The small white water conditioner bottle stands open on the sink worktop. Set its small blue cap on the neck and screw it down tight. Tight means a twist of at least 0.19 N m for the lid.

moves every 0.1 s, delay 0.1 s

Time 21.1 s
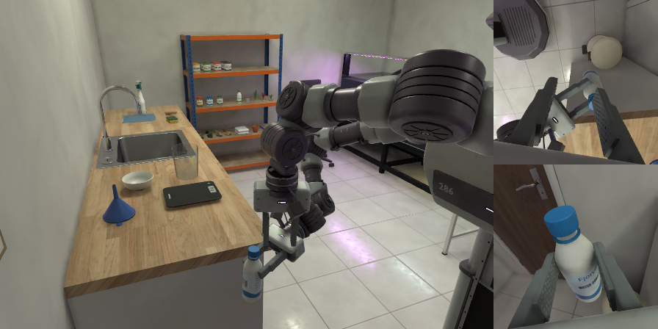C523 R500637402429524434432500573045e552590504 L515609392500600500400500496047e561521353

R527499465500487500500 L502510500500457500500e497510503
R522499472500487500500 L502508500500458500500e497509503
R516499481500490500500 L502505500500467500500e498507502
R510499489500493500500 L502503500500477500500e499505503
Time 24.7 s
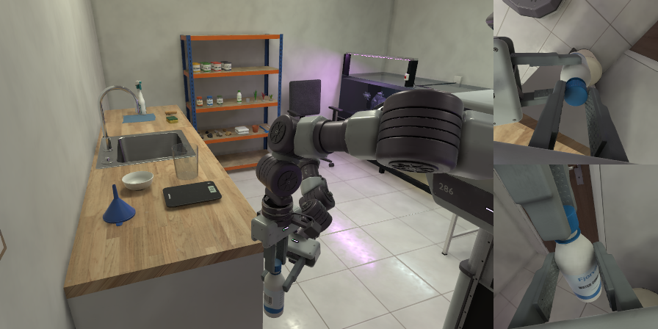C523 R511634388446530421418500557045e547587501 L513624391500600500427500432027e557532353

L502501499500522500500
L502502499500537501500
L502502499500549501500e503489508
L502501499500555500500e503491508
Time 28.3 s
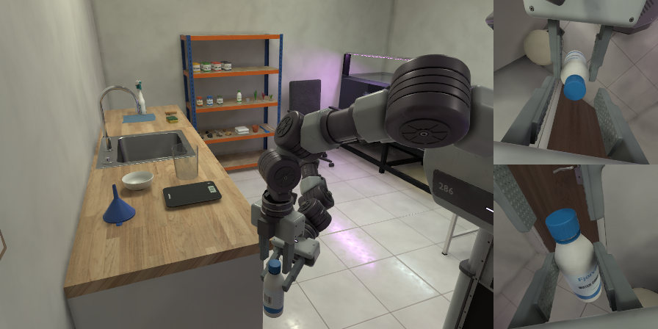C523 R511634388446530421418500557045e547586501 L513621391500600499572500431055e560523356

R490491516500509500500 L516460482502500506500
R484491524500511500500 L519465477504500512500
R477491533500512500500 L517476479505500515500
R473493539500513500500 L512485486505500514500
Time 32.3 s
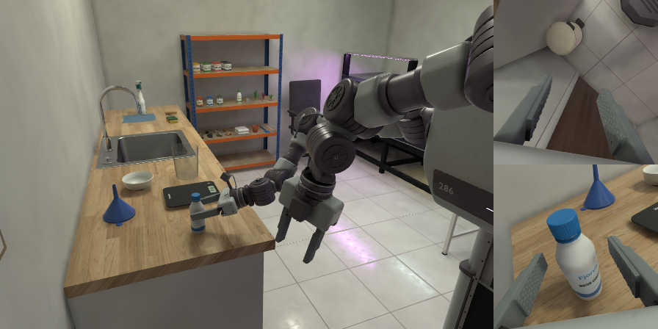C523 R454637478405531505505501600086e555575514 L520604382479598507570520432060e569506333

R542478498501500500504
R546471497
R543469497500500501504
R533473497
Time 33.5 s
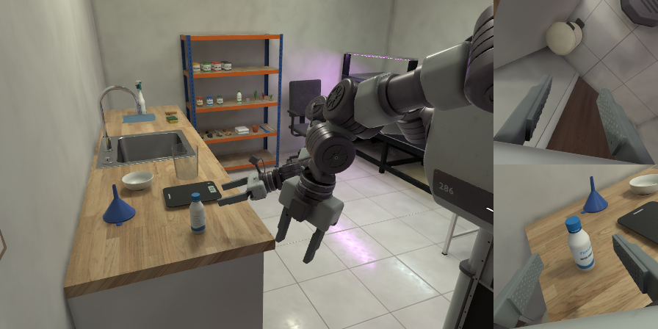C523 R476622477405531505505500600095e566567524 L520604382479598507570520432060e569506333

hold
hold
hold
hold
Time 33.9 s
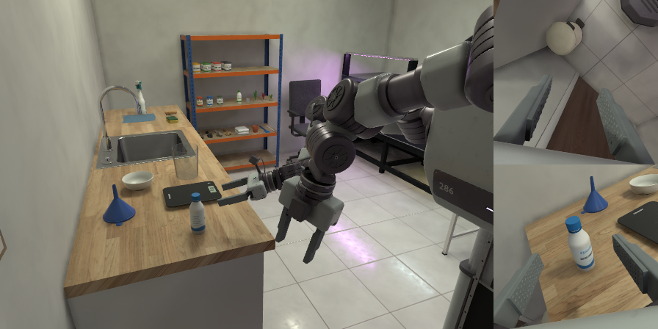C523 R476622477405531505505500600095e566567524 L520604382479598507570520432060e569506333

hold
hold
hold
hold
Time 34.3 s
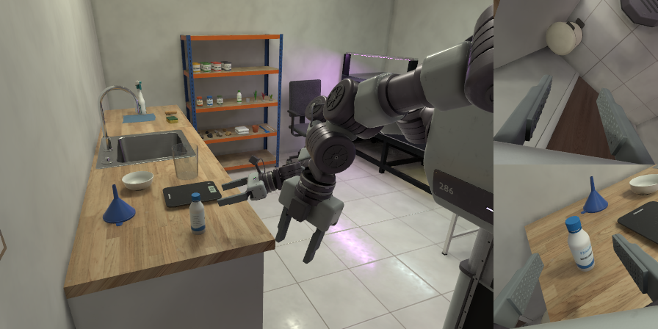C523 R476622477405531505505500600095e566567524 L520604382479598507570520432060e569506333

done
